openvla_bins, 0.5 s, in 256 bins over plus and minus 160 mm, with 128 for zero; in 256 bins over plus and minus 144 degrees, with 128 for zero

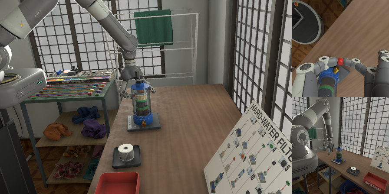R -66 -2 1352, 8 92 38, 79 -29 55, 12, tips 0 -19 159, 30 115 165, 0 16 160, -30 115 165. Base. Camera 1437, -8 -92 -38

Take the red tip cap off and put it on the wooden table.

131 180 158 128 133 130 14 128 127 128 128 130 126 128 129 128 128 130 126 128 128 128
